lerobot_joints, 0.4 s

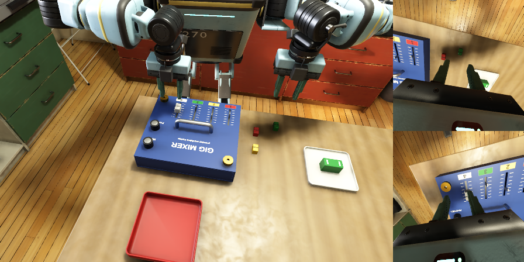R joints 137 31 -93 108 -76 91 -96, 460 -104 943, -2 -1 -100, 11 99 -1, 42. L joints 136 49 -87 110 104 -99 55, 474 226 976, 0 -1 -100, 14 99 -1, 42. Torso joints 335. Base. Camera 1013 -10 1420, -65 -2 -76, -5 100 2
{"right_j1.pos": 136.9, "right_j2.pos": 30.6, "right_j3.pos": -93.2, "right_j4.pos": 108.5, "right_j5.pos": -75.6, "right_j6.pos": 90.9, "right_j7.pos": -96.2, "right_grip.pos": 38, "left_j1.pos": 136.3, "left_j2.pos": 48.9, "left_j3.pos": -87.4, "left_j4.pos": 110.2, "left_j5.pos": 104.0, "left_j6.pos": -98.9, "left_j7.pos": 54.7, "left_grip.pos": 38, "t1.pos": 334.7, "forward.pos": 0.0, "left.pos": 0.0, "turn_left.pos": 0.0}

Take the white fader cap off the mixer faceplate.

{"right_j1.pos": 135.9, "right_j2.pos": 26.2, "right_j3.pos": -93.1, "right_j4.pos": 102.6, "right_j5.pos": -76.6, "right_j6.pos": 90.4, "right_j7.pos": -96.3, "right_grip.pos": 38, "left_j1.pos": 136.2, "left_j2.pos": 48.9, "left_j3.pos": -87.4, "left_j4.pos": 110.2, "left_j5.pos": 103.9, "left_j6.pos": -98.8, "left_j7.pos": 54.7, "left_grip.pos": 38, "t1.pos": 334.7, "forward.pos": 0.0, "left.pos": 0.0, "turn_left.pos": 0.0}
